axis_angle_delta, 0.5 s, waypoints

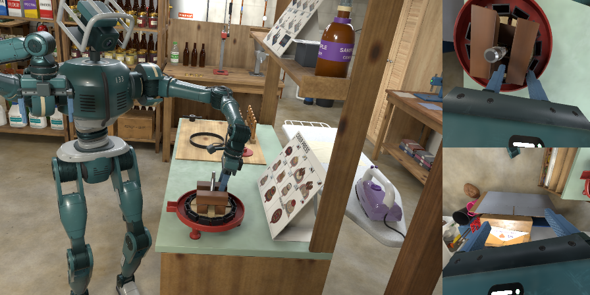R 373 -239 409, 0 0 -100, 26 97 0, 110. L 539 287 146, -11 -17 -98, -85 53 0, 44. Base. Camera 1443 -400 798, -73 54 -41, 56 82 9

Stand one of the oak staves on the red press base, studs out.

right position: 0.0 0.0 0.0
left position: -5.7 5.3 2.5; rotation: 0.09 -0.07 0.99 9.5
base: 0.0 0.0 0.0
